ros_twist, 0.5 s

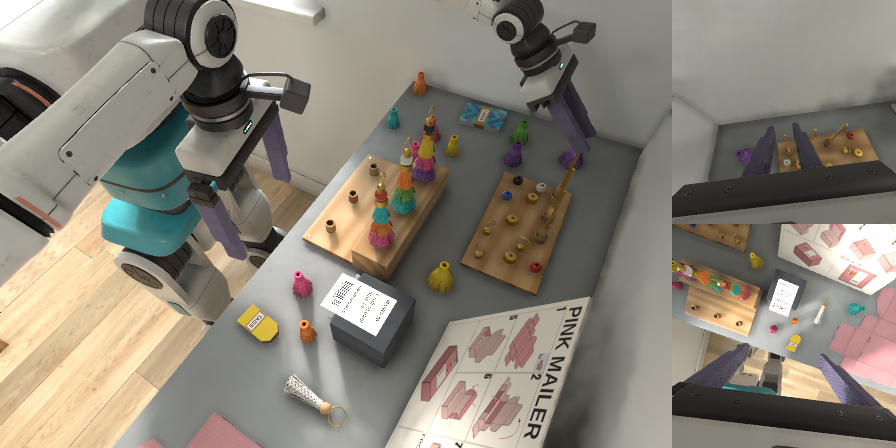R 338 -158 325, 0 0 -100, 0 -100 0, 128. L 774 260 188, 66 -13 -74, -20 -98 0, 33. Base. Camera 596 -441 773, -27 53 -81, 93 35 -8

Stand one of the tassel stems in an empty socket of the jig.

right_twist: {linear: {x: 0.000, y: 0.000, z: 0.000}, angular: {x: 0.00, y: 0.00, z: 0.00}}
right_gripper: {position: 0.128}
left_twist: {linear: {x: -0.001, y: 0.001, z: -0.098}, angular: {x: 0.00, y: 0.00, z: 0.00}}
left_gripper: {position: 0.033}
cmd_vel: {linear: {x: 0.000, y: 0.000}, angular: {z: 0.000}}
